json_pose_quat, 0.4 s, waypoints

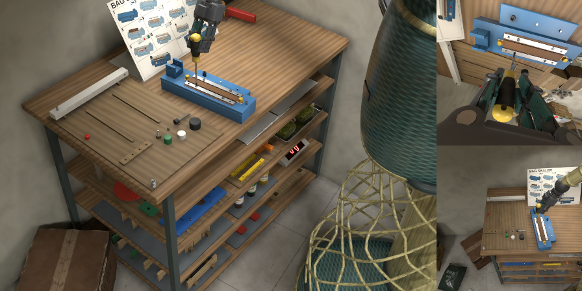R 639 -410 220, 30 36 -88, -79 62 -1, 32. Base. Camera 601 1131 1276, -1 -71 -70, -100 1 0
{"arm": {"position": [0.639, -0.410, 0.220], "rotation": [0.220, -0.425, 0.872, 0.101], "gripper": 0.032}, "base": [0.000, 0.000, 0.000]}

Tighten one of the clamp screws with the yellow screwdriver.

{"arm": {"position": [0.634, -0.404, 0.217], "rotation": [0.226, -0.259, 0.937, 0.058], "gripper": 0.000}}
